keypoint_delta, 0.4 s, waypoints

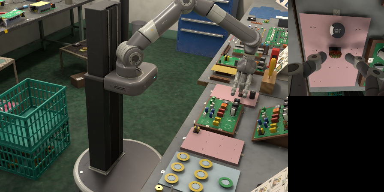R 568 820 1573, -3 100 -6, -41 -7 -91, 42, tips 0 -34 176, 30 124 157, 0 32 178, -30 122 159. Base. Camera 881, 2 49 87, 100 -3 0

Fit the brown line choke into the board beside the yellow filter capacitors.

R500516500502500504499500496t500499500i500500500m500500500r500503497
